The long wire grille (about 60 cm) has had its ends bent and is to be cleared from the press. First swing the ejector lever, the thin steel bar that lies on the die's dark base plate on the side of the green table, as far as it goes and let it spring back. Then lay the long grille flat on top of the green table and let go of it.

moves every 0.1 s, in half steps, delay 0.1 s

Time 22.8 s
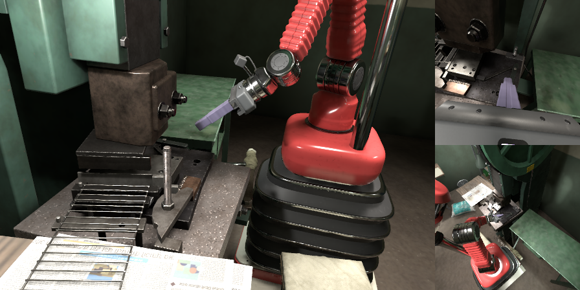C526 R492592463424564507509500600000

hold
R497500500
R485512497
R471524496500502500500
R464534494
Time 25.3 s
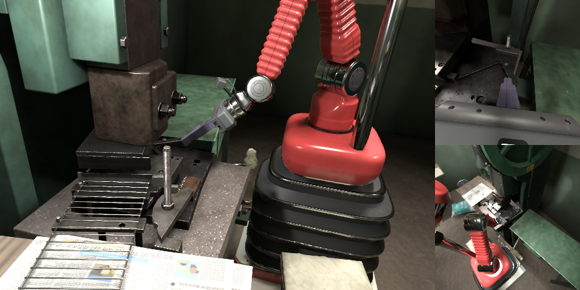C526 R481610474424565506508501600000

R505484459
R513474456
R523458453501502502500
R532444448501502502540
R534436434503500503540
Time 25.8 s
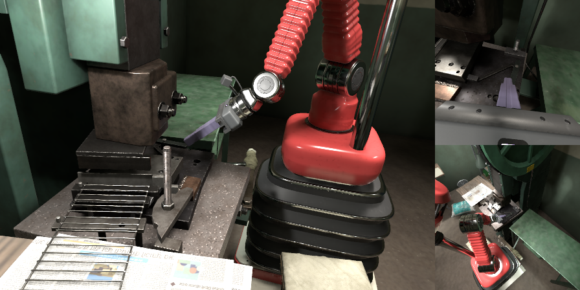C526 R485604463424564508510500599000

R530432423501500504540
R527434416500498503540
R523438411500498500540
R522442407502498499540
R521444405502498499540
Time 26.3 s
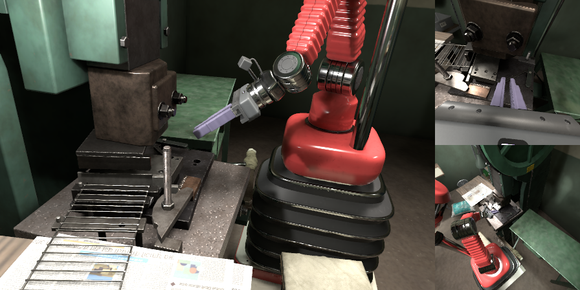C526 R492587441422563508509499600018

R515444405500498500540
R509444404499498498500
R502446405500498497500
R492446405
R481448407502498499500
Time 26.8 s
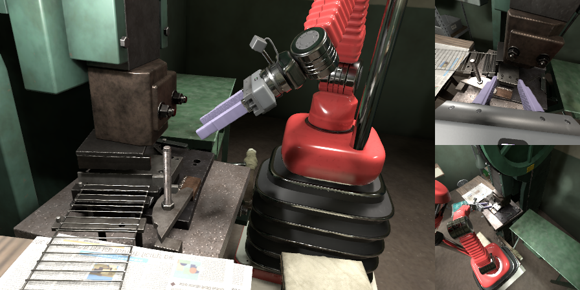C526 R495573416423564508508498600062

R469452409503496497500
R453458412
R439466416500496497500
R425480427502496499500
R414490436502496499500
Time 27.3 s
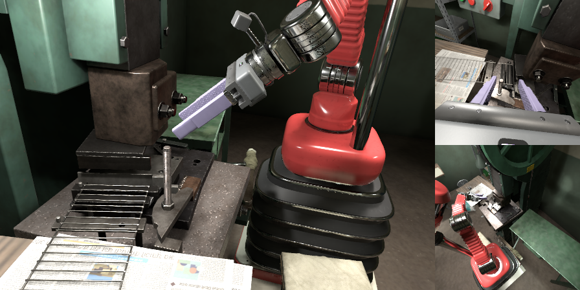C526 R484563392425566508506495600062

R407506444502496499500
R403518451500496500500
R405532456499494498500
R409542461499494498500
R415558466497494497500
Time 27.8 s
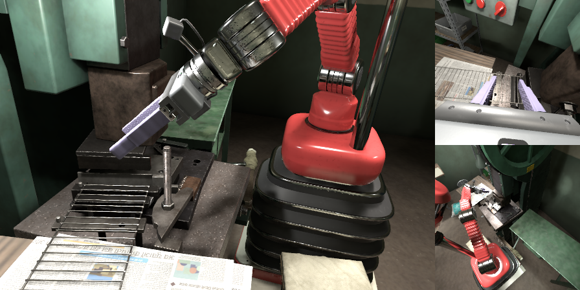C526 R459568378427568506503494600062

R425572471497494497500
R434580479499494498500
R449586485497496500500
R464576494497498500500
R479558497
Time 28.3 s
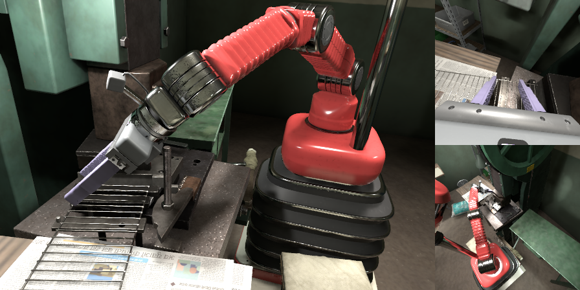C526 R442589372429571503499495600062

R490532498
R496514501
R498502501
R500500500
hold
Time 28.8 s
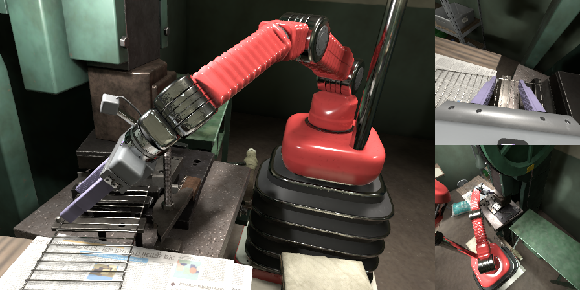C526 R440596372429571502498495600062

R500498500
hold
R500498500
R500500500
R501510502500498500500
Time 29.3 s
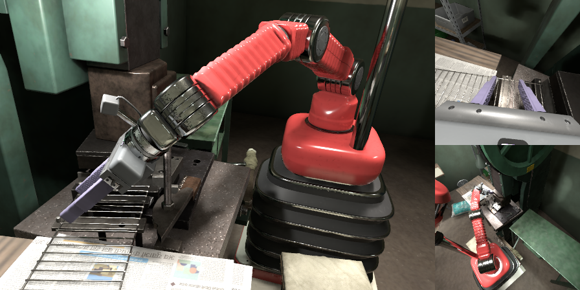C526 R440596372429571502498495600062

R501522502
R501526502
R503530500
R502526499
R502522499500500500460
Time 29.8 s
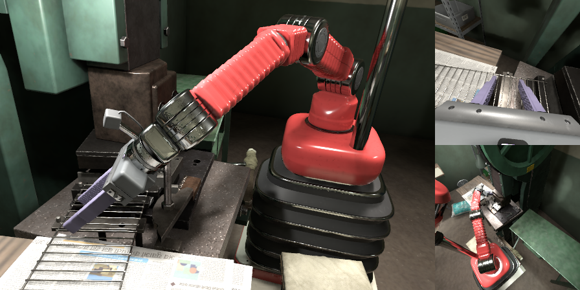C526 R440603372429571501497496600062

R500512500500500500460
R500506500500500500460
R500500500500500500460
R500500500500500500490
R500500500500500500490
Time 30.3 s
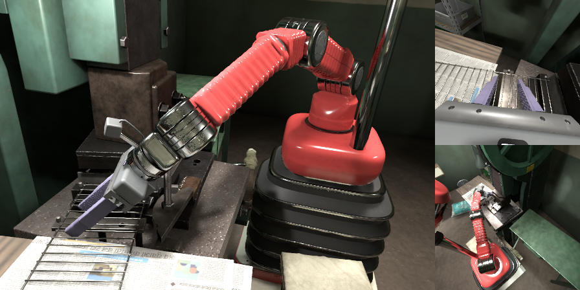C526 R440605372429571501497495600057

R500500500500500500490
R500496500
R500490500
R500482500
R502474499
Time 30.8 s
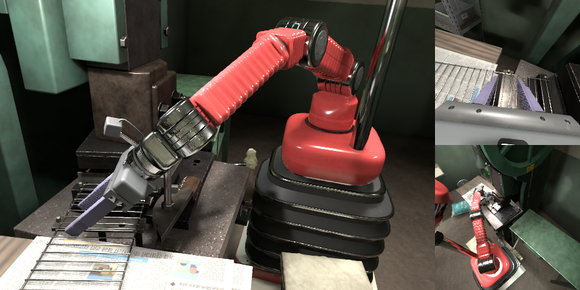C526 R440604372429571502497495600057

R501468494
R501462492
R501468492494500499500
R501476489
hold
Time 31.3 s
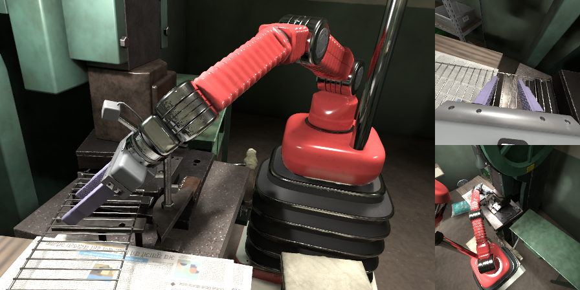C526 R440597371429571501497495600057

hold
hold
R498476491497498500500
R496454483
R498432476497496500500
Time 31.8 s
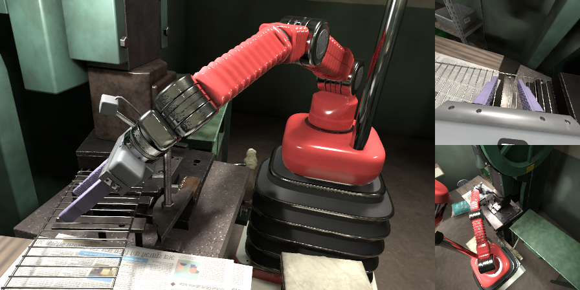C526 R440594369429571501496495600057

R501418473497492500500
R508400472497488500500
R521396475497488500500
R542400476497490500500
R562412481497494497500
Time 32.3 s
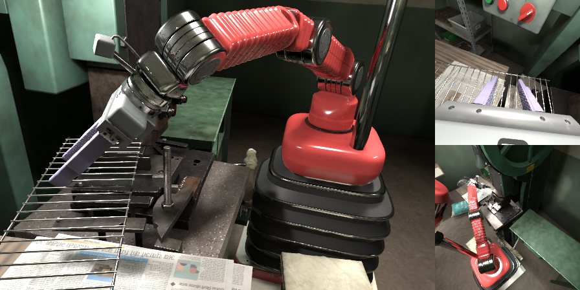C526 R443571363430571495487495599057

R581430488497500497500
R594448495497502497500
R605466502497504497500
R609482509496506495500
R609496516499508496500
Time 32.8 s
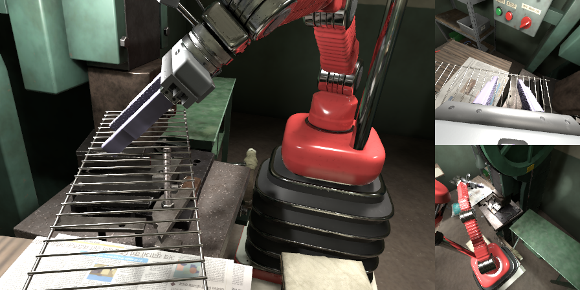C526 R467557361431572495488496599057

R608504525499508496500
R603514534497508497500
R596518545496508498500
R585524560499508498500
R575528573
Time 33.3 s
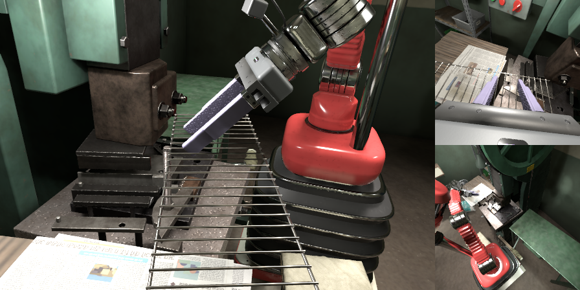C526 R494560370431572499495496600057

R561532584499504496500
R548532593
R531532598
R521530602
R514526605
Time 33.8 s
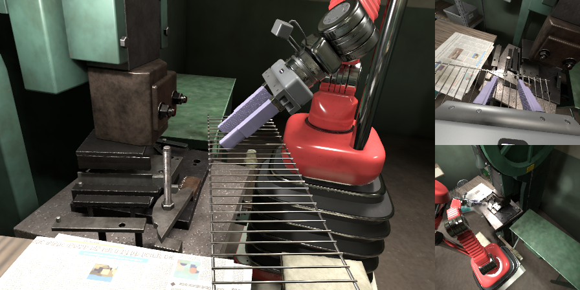C526 R507569395431573500497496600057

R507524606499500496500
R499522607
R494518606500500497500
R489516607499498498500
R487514607499498498500
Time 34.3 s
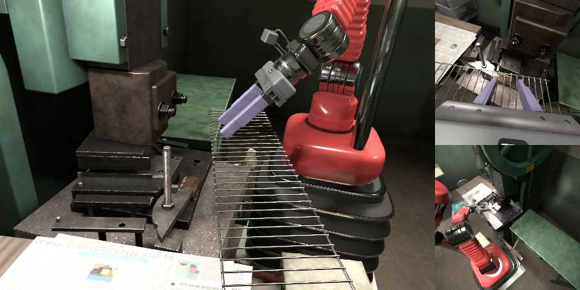C526 R507575423433574500495496600057

R484512606499498498500
R480512605500498500500
R477512604500498500500
R477510604499498498500
R475508606499498498500
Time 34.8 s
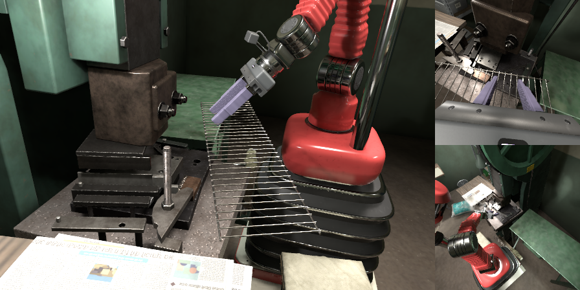C526 R502579452433575497491496600057

R474508604500498500500
R474508604500498500500
R473508605500498500500
R473506605500498500500
R473504605
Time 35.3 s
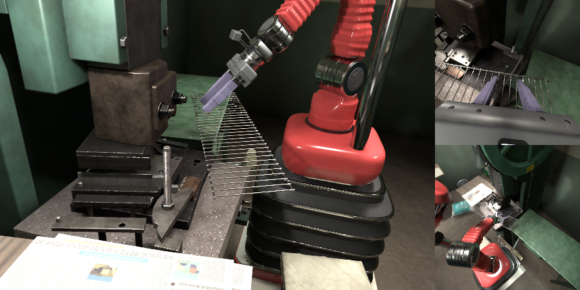C526 R494583480434575494486496599057

R475502606500500500500
R477502607500500500500
R478498606498500501500
R481498606
R482498608501502502500
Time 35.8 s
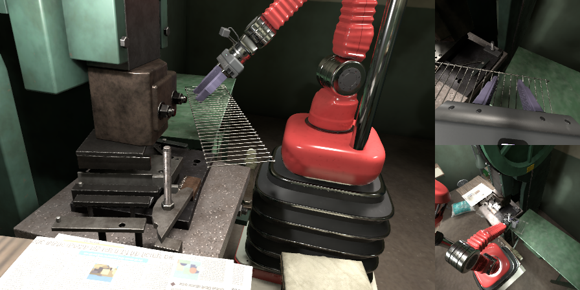C526 R488584508434575492483497599057

R482496608501502502500
R485496608
R487498607500504503500
R487498607
R486498609500506503500
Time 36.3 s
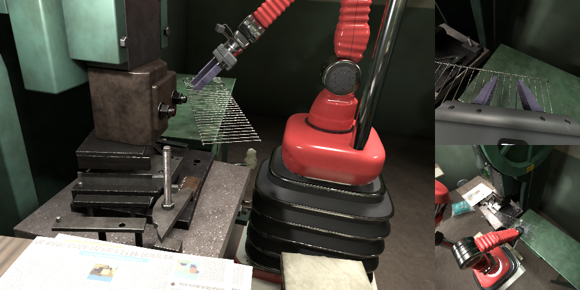C526 R484584537433573492483496599057

R488500608
R488498608500506503500
R488498608500508503500
R488498608498508504500
R489500607497508503500
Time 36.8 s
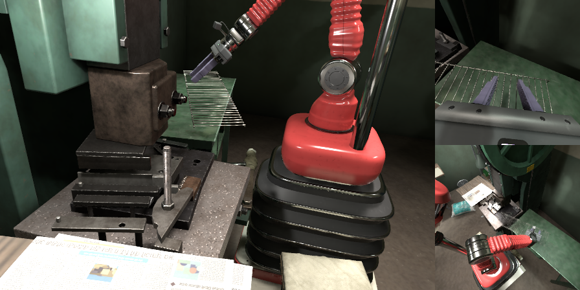C526 R481584566430572495487495599057

R491500609498510501500
R491500609498512501500
R491500609498512501500
R491500609498512501500
R491500609500512500500
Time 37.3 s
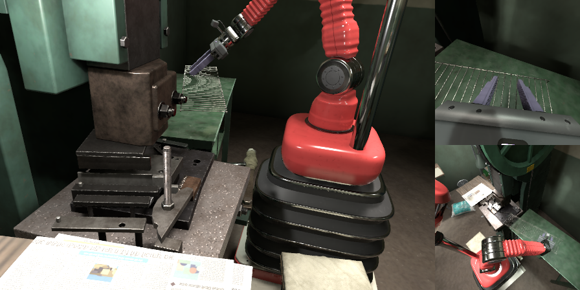C526 R478585596429570500495496600057

R491502609500512500500
R491504609498512501500
R491510609498514501500
R491520606498516501500
R492538594500514500500
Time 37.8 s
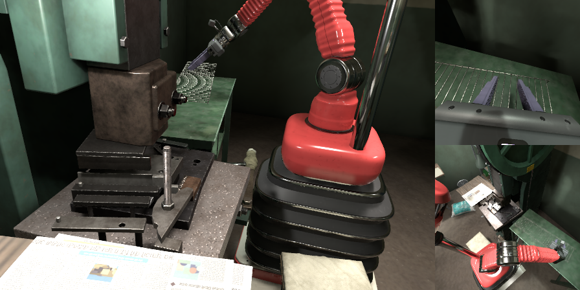C526 R475588625429570508507495600057

R493554580498510501500
R496564555498508501500
R498566530
R502560512
R503548503
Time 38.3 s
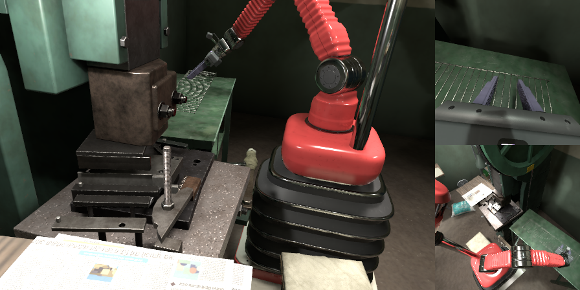C526 R474604641430570514514495599057

R502538499497502500500
R502532499
R502524499
R503518497
R503512497
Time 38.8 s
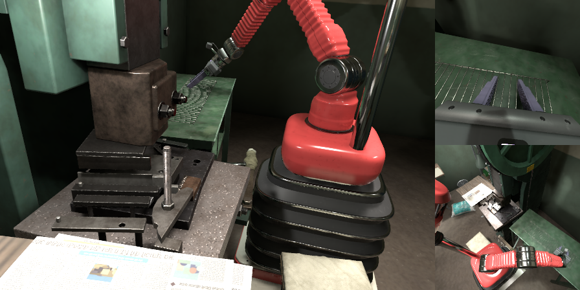C526 R474614642430570514515495599057

R502508499
hold
hold
R502502499502500499510
R502498499502500499507
hold
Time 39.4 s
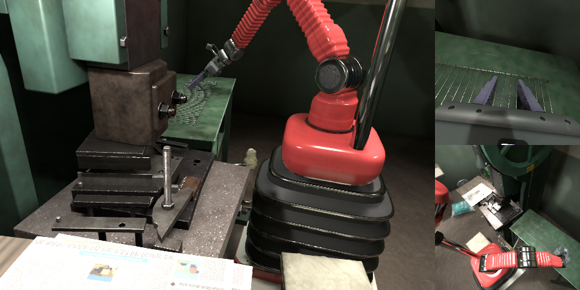C526 R474615642430570514515495599057

hold
R500496500
hold
R500492500
R502488499
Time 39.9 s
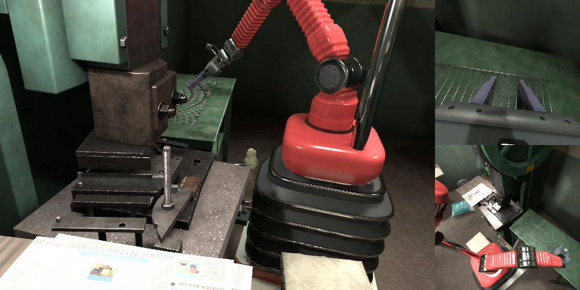C526 R474615642430570514515495599064

R504478499
R507470499501500502540
R513460500500500503540
R517454499498500501540
R524446498497500503540
